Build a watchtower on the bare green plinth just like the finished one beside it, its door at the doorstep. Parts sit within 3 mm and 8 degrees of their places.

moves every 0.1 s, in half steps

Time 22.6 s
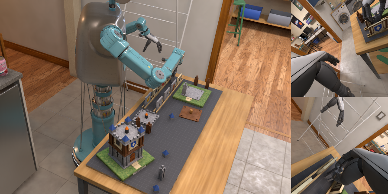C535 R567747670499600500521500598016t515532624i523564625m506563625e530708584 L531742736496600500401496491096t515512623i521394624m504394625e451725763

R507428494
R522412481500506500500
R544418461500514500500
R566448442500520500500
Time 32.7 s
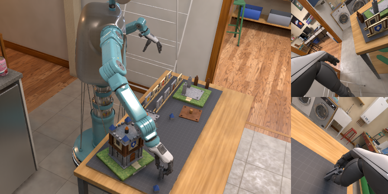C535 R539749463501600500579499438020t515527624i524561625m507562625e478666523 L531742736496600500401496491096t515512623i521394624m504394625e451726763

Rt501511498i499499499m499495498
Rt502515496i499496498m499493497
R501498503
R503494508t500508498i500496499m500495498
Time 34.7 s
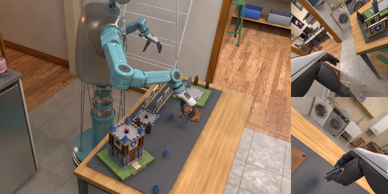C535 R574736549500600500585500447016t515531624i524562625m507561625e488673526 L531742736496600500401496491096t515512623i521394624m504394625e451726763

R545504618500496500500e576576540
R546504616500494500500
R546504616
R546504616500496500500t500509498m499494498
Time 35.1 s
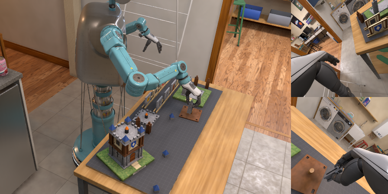C535 R584737574500600500586500449016t515531624i524562625m507561625e504689536 L531742736496600500401496491096t515512623i521394624m504394625e451726763

R547504618500496500500t500507498i499496499m499495498
R548504621500496500500t500508498
R548504621501496498500t500508498
R546502620501494498500t500509498e566516595
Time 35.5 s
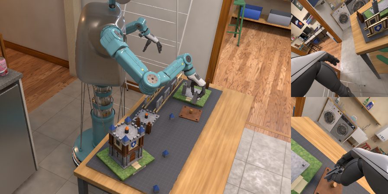C535 R594738599500600500588500452016t515530624i523562625m506561625e521698554 L531742736496600500401496491096t515512623i521394624m504394625e451726763

R540504609t500511497i500495498m500494498e557508590
R536506594500496500500t501512496e544504582
R526510567e529504562
R516506538t501512497
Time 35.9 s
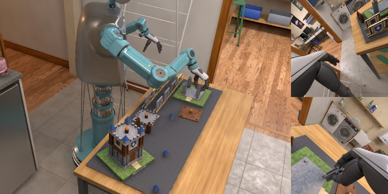C535 R601739616499600500589501454016t515531624i524561625m507561625e531699571 L531742736496600500401496491096t515512623i521394624m504394625e451725763

R506504516t501509498i499496499
Rt500507498i499497499m499495498
hold
hold
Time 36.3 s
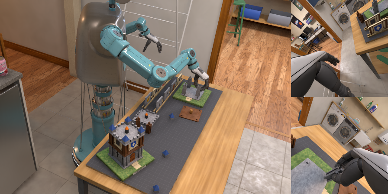C535 R602739618500600500589500454016t515530624i523561625m506561625e532699573 L531742736496600500401496491096t515512623i521394624m504394625e451725763

R500502500498498499500
R502502501496496498500
R502506501
R500508500
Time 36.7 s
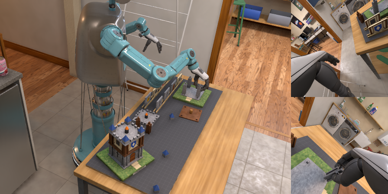C535 R602740618500600498590499456016t515530624i523561625m506561625e532700573 L531742736496600500401496491096t515512623i521394624m504394625e451725763

R500510500
R500510500
R500510500
R500510500
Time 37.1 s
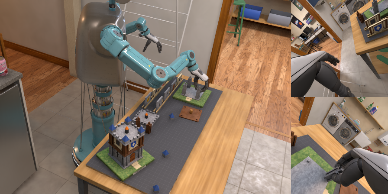C535 R602742617500600498590499456016t515530624i523561625m506561625e531700573 L531742736496600500401496491096t515512623i521394624m504394625e451725763

R500510500
R500510500
R500508500
hold
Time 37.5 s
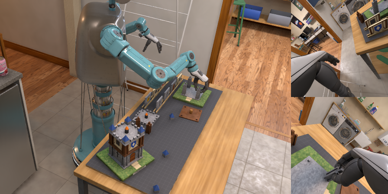C535 R602744618501600499590499456016t515530624i523561625m506561625e531701574 L531742736496600500401496491096t515512623i521394624m504394625e451725763

Rt501509498m500495498
Rt501511498i500496499m500494498
Rt501512497i499495499m500494497
Rt500506499i500498500m500497499
Rt500499500i499500500m499500500
Ri500501500m500501500
Rt500498500i500502500m500502500
Rt500498500i500503500m500502500
Rt500497500i500503500m500503500
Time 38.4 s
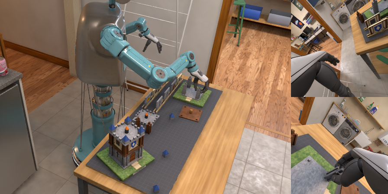C535 R602744618500600499590499456021t514527624i523563625m506563625e531701574 L531742736496600500401496491096t515512623i521394624m504394625e451725763

Rt500496500i500503500m500504500
Rt500498500i500503500m500506500
Rt501499500i500503500
hold
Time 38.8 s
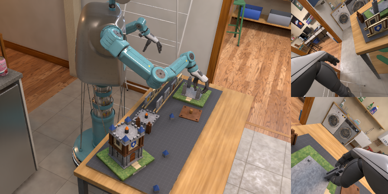C535 R602744618500600498590499456029t514524624i523567625m506568625e531701574 L531742736496600500401496491096t515512623i521394624m504394625e451725763

Ri500502500
hold
R500498500
R500492500502500501500
R500480500
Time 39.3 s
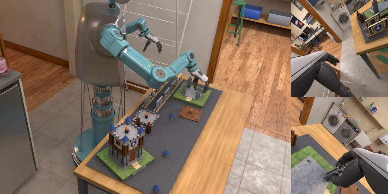C535 R602743618500600499590500456030t515524624i523569625m506569625e531701574 L531742736496600500401496491096t515512623i521394624m504394625e451725763

R501464498
R500456500
R500454500
R500462500
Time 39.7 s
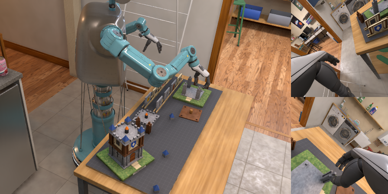C535 R602734617500600499590500456030t515524624i523569625m506569625e532698573 L531742736496600500401496491096t515512623i521394624m504394625e451725763

R500474500
R500488500
hold
R500500500
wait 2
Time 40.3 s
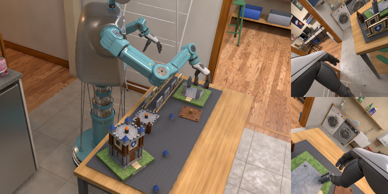C535 R602732617500600499590500456030t515524624i523569625m506569625e533697573 L531742736496600500401496491096t515512623i521394624m504394625e451725763

B502504500
B508513501
B515523501
B518527501
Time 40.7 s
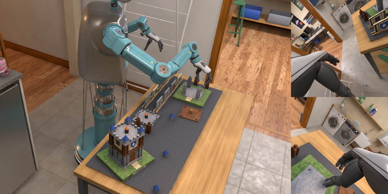C535 R606732625500600499590500456030t515524624i523569625m506569625e536697579 L535742743496600500401496491096t515512623i521394624m504394625e453725768

B513520501
B505508501
hold
hold
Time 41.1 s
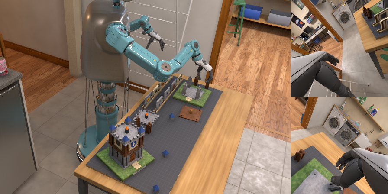C535 R607731629500600499590500456030t515524624i523569625m506569625e539697585 L536741747496600500401496490096t515512623i521394624m504394625e456725774

hold
hold
hold
hold
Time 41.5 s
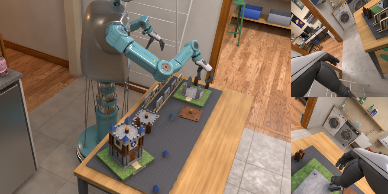C535 R608732629500600499590500456030t515524624i523569625m506569625e539697584 L536742747496600500401496490096t515512623i521394624m504394625e456725774

hold
R494500493t500499500i501501500m500501500
R486498483502502501500
R466496460502504501500i500501500
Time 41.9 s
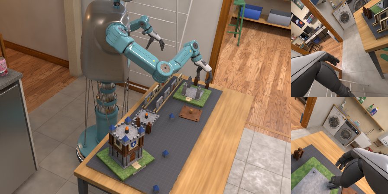C535 R605731626500600500589500455031t515524624i524570625m506570625e538697582 L536742747496600500401496490096t515512623i521394624m504394625e456725774

R445494437500506500500
R427498415500506500500
R416502406500508500500
R410506399499508502500e422484398
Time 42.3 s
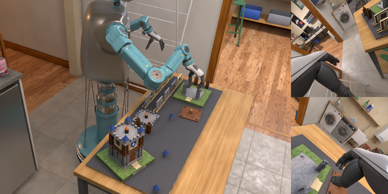C535 R589731609501600500587499451032t515523624i524570625m506570625e527698566 L536742747496600499401496490096t515512623i521394624m504394625e456725774

R409508396499508502500e411468397
R409508396499508502500e404452403
R410508399499510502500
R411508402500510500500
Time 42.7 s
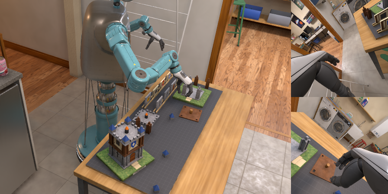C535 R570733587501600500584499445032t515523624i524570625m506570625e507689545 L536742747496600500401496490096t515512623i521394624m504394625e456725774

R413508402500508500500
R414508401499508502500
R412508400501508503500
R412506400501508503500e420344503
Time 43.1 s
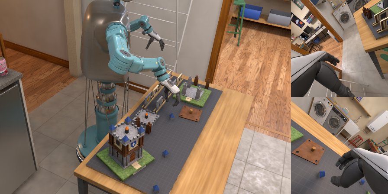C535 R551735567500600500581500441032t515523624i524570625m506570625e486659535 L536742747496600500401496490096t515512623i521394624m504394625e456725774

R413506398500510500500
R411506397500510500500
R409506396500508500500
R411508397500508500500
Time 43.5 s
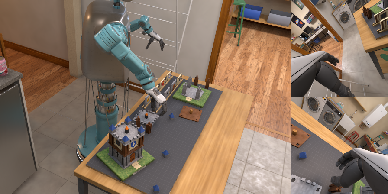C535 R532736545501600500577500436032t515523624i524570625m506570625e471635540 L536742747496600500401496490096t515512623i521394624m504394625e456726774

R414508401499508502500
R421508413499508502500
R434506428499506502500
R458504452500504500500
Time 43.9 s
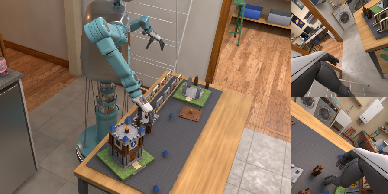C535 R516738528500600500573500432032t515523624i524570625m506570625e459629545 L536742747496600500401496490096t515512623i521394624m504394625e456726774

R480502476
R494502493
hold
hold
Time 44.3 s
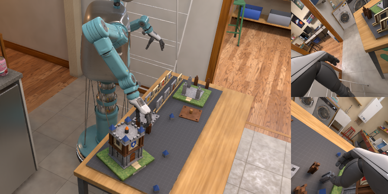C535 R515738527500600500573500432032t515523624i524570625m506570625e457630545 L536742747496600500401496490096t515512623i521394624m504394625e456726774

R500512500499500502500
R501528498
R501546498
R501554498
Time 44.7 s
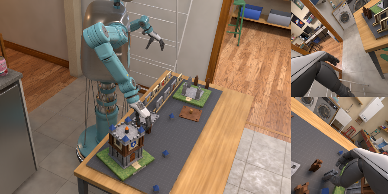C535 R515745527500600500573500432032t515523624i524570625m506570625e458634543 L536742747496600500401496490096t515512623i521394624m504394625e456726774

R500540500
R500522500
hold
hold
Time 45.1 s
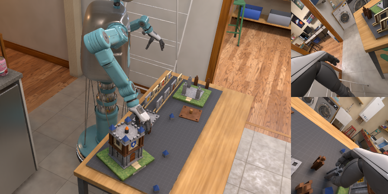C535 R515749527500600500573500432032t515523624i524570625m506570625e459640540 L536742747496600500401496490096t515512623i521394624m504394625e456726774

hold
Rt500505500i500496500m500495500
hold
Rt500505500i500496500m500495500
Rt500504500i500496500m500495500
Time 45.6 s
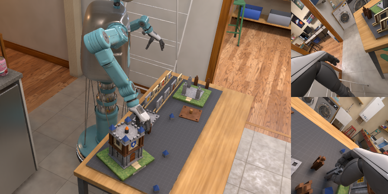C535 R515749527500600500573500432022t515528624i524566625m506565625e459640540 L536742747496600500401496490096t515512623i521394624m504394625e456726774

Rt500504500i500496500m500495500
Rt500504500i500496500m500495500
Rt500499500i500496500m500500499
Rt500504499i500499500m500498499
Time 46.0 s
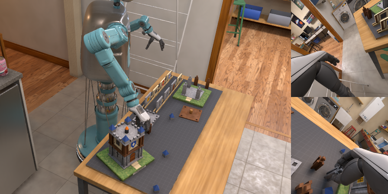C535 R515749527500600500573500432019t515529625i524562626m506562625e459640540 L536742747496600500401496490096t515512623i521394624m504394625e456726774

Rt501510497i500498499m500496498
Rt501515496i499496498m500494498
R502496501t501513496i499495498
R503490503i499494498m500493497
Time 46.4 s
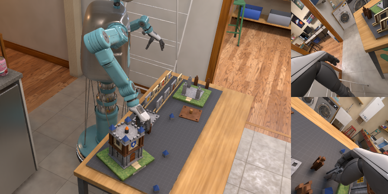C535 R515749527500600500573500432016t516532624i524563625m506562625e459639540 L536742747496600500401496490096t515512623i521394624m504394625e456726774

R507468510
R514440517501500498500
R524416529501498498500m499493498e503428532
R535406543500496500500e518416541
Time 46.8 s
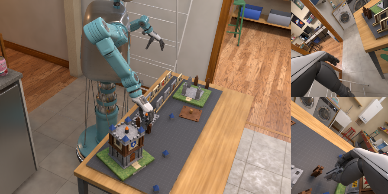C535 R519735531500600500574500432016t516532624i524563625m506562625e459630544 L536742747496600500401496490096t515512623i521394624m504394625e456726774

R551422561500496500500e535432534
R568458578500494500500
R576490588500492500500
R580510594500492500500
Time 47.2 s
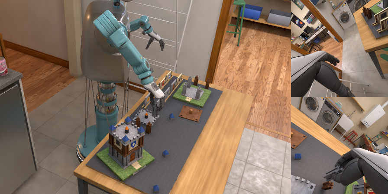C535 R533727548500600499577500436016t516531624i524563625m506562625e469623547 L536742747496600500401496490096t515512623i521394624m504394625e456726774

R581516597501494498500
R583518598501492498500
R578516589501492498500
R567514575501494498500
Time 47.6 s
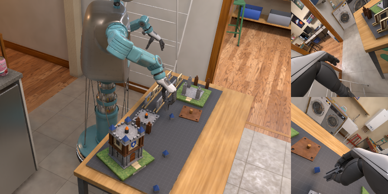C535 R550731567500600500580500440016t516531624i524563625m506562625e484643538 L536742747496600500401496490096t515512623i521394624m504394625e456726774

R558510566501496498500
R555510563501496498500
R555512563500496500500e538686522
R558514566500496500500e554658545
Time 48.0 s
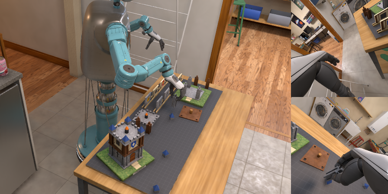C535 R562733580500600500581501442016t516531624i524563625m506562625e492679537 L536742747496600500401496490096t515512623i521394624m504394625e456725774

R567516579500494500500e575632567
R576518592498492499500e588612587
R575518594499492497500e585580588
R564514580501494498500
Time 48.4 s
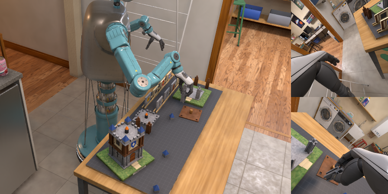C535 R577737598500600500584500446016t516531624i524563625m506562625e509702553 L537742747496600500401496490096t515512623i521394624m504394625e456725774

R545510556501496498500
R523506531
R510502511500498500500
hold
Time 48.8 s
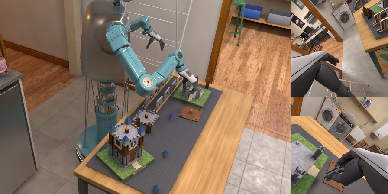C535 R582738604500600499585500447016t516531624i524563625m506562625e516706561 L536742747496600500401496490096t515512623i521394624m504394625e456725774

hold
R498500499501500498500
B501500500
R500500500 B504500499
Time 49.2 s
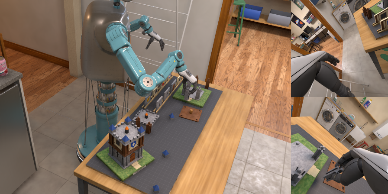C535 R582738604501600500585499447016t516531624i524563625m506562625e516706561 L537742747496600500401496490096t515512623i521394624m504394625e456725774

B506500499
hold
hold
hold
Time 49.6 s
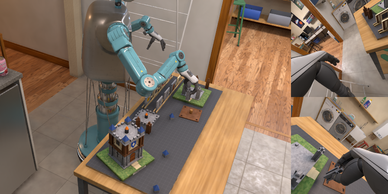C535 R584738604500600500585500447016t516531624i524563625m506562625e518706561 L538742747496600500401496491096t515512623i521394624m504394625e458725774

hold
hold
R505494504
R508482510
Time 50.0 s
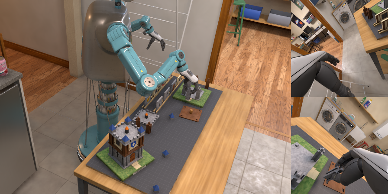C535 R584737604501600500585499447016t516531624i524563625m506562625e518706561 L538742747496600500401496491096t515512623i521394624m504394625e458725774

R520458524500496500500
R532436541499494502500
R545422556499494502500
R553424566500492500500
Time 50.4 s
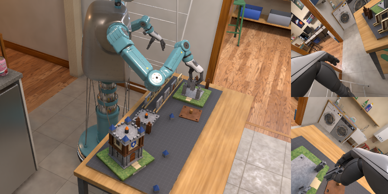C535 R592723614500600500587500451016t516531624i524563625m506562625e528704570 L538742747496600500401496491096t515512623i521394624m504394625e458725774

R560456574500490500500
R563498578500490500500
R560546574501492498500
R553576566501492498500e514514555
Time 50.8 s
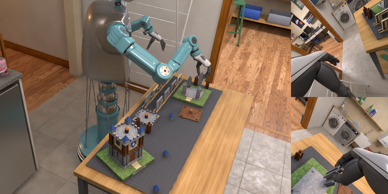C535 R605726629499600500590500457016t516531624i524563625m506562625e539701585 L538742747496600500401496491096t515512623i521394624m504394625e458725774

R545584556501494498500e507516547
R536574545501494498500
R522550528t500511497m500493497
R511526514
